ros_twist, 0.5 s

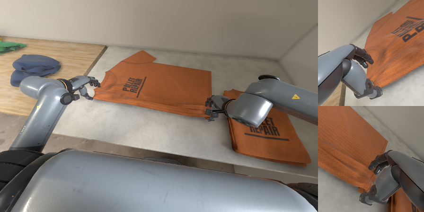R 396 -197 45, 0 0 -100, 100 -6 0, 63, tips 17 7 123, 27 87 124, 6 87 124, -16 87 121. L 436 407 48, 18 -1 -98, -98 5 -18, 63, tips 17 -7 123, 27 -86 124, 6 -87 124, -16 -86 121. Base. Head 8 58. Camera 118 10 488, 53 7 -85, 14 -99 0

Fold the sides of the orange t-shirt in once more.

right_twist: {linear: {x: 0.018, y: -0.004, z: 0.054}, angular: {x: 0.00, y: 0.00, z: -0.01}}
right_gripper: {position: 0.063}
right_thumb: {thumb_x: 0.000, thumb_y: 0.000, thumb_z: 0.000}
right_index: {index_x: 0.000, index_y: 0.000, index_z: 0.000}
right_middle: {middle_x: 0.000, middle_y: 0.000, middle_z: 0.000}
right_ring: {ring_x: 0.000, ring_y: 0.000, ring_z: 0.000}
left_twist: {linear: {x: 0.016, y: 0.002, z: 0.055}, angular: {x: 0.00, y: 0.08, z: -0.02}}
left_gripper: {position: 0.063}
left_thumb: {thumb_x: 0.000, thumb_y: 0.000, thumb_z: 0.000}
left_index: {index_x: 0.000, index_y: 0.000, index_z: 0.000}
left_middle: {middle_x: 0.000, middle_y: 0.000, middle_z: 0.000}
left_ring: {ring_x: 0.000, ring_y: 0.000, ring_z: 0.000}
cmd_vel: {linear: {x: 0.000, y: 0.000}, angular: {z: 0.000}}
head: {pan: 0.00, tilt: 0.00}
